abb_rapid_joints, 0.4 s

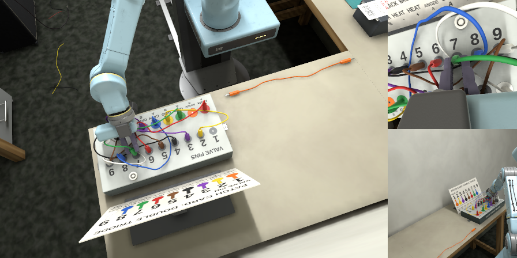R joints 52 44 5 86 36 38 -92, 559 -440 100, 60 -1 -80, -3 -100 -1, 13. Torso joints 453. Camera 871 -313 780, -42 7 -91, 30 95 -7
MoveAbsJ [51.9,43.8,5.1,85.9,35.9,38.0,-92.0], vmax, fine, tool0;
g_MoveTo 13.4;
Set_torso [452.6];

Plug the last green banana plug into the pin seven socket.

MoveAbsJ [51.5,46.2,5.2,85.3,36.3,36.6,-92.0], vmax, fine, tool0;
g_MoveTo 0.0;
